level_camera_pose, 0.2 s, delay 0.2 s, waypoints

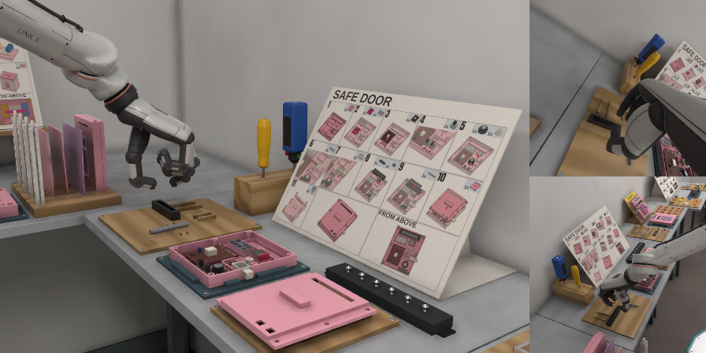R -201 305 1091, -1 100 1, 91 1 42, 13, tips 24 41 155, 25 89 157, 9 62 106, -14 57 94, -30 56 84. Base. Camera 362, 0 25 97, 100 -1 0
R450576523499600501591501542013t500500500i500500500m500500500r500500500l500500500 B500500500

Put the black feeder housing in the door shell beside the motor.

R450578523499600500585500553011t500502500 B500501500
